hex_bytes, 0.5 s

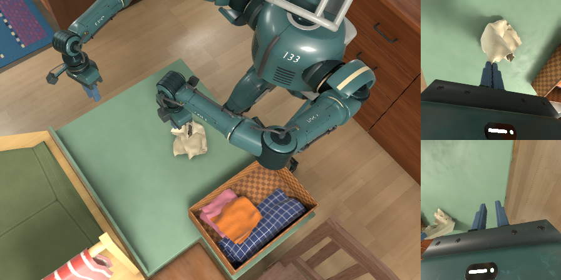R -318 1112 660, 16 97 -20, -77 25 59, 20. L -58 1084 552, 1 100 0, 61 0 -79, 2. Base. Camera 1212, 4 91 42, 100 -4 0

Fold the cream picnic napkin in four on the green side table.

800800800800800800D1480961A9D3800800800FFF800800800
